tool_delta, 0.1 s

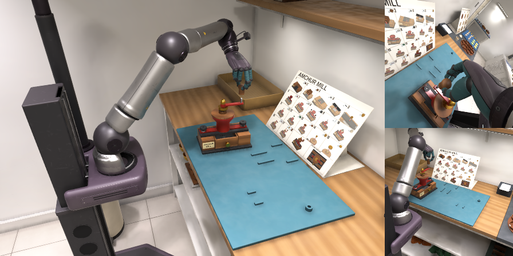R 176 470 1112, -1 100 -1, 50 -1 -87, 24, tips 15 27 124, 24 66 125, 6 66 125, -10 42 56, -22 41 51. Base. Camera 748, -3 51 86, 100 5 0

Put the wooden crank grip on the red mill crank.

R501499507499497500485t502521494i499489497m501489496r500500500l500500500 B500500500
